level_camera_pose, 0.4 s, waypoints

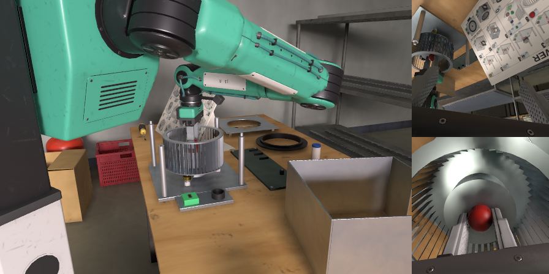R -49 321 949, 1 100 0, -23 0 -97, 31. L -251 55 1280, 57 79 -23, 56 -16 81, 110. Base. Camera 439, -1 30 95, 100 3 0
R488580487501600500477500403031 L437514570557579477556484581110 B500500500

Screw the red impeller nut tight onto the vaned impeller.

R488580487501600500473500404024 L437514570557579478555484582110
